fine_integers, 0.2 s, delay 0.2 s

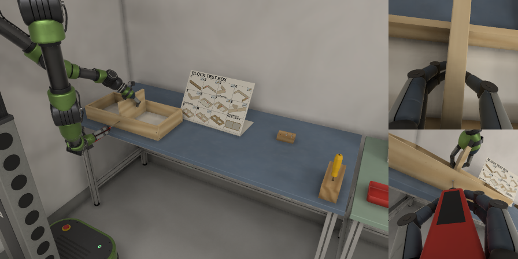R 429 -4 50, 100 -2 -5, 1 -85 53, 35, tips 0 -26 144, 12 25 145, -12 26 146. L 707 -1 93, 50 1 -87, 3 -100 0, 8, tips 0 11 145, 12 -14 146, -12 -14 147. Base. Camera -575 -1167 905, 74 44 -50, 50 -86 -1
42869,-380,4951,19518,5425,18575,3478,0,-2607,14350,1152,2529,14543,-1152,2633,14602,70749,-144,9326,-30264,-390,-8092,802,0,1146,14475,1151,-1357,14614,-1152,-1374,14686,0,0,0

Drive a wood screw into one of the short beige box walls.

43849,-111,5263,19709,5166,18637,1995,0,1365,12216,1151,-768,13251,-1152,-762,13272,69754,-22,8616,-30306,-317,-8181,0,0,-2556,11683,1152,1739,12906,-1151,1927,12781,-10,10,2
